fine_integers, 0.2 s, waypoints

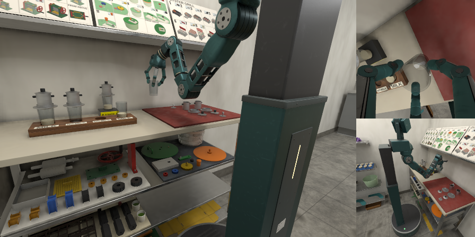R 581 56 200, 22 13 -97, -82 -51 -26, 51, tips 0 -35 152, 29 17 152, -29 17 152. Base. Camera -342 496 266, 80 -54 -26, -55 -84 3
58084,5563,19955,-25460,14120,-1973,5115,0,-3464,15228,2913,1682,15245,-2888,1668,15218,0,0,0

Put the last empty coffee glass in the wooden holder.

57263,10605,20379,-25971,13053,-1697,3641,0,-2489,14941,1520,844,14756,-1710,959,14767,-9,0,7
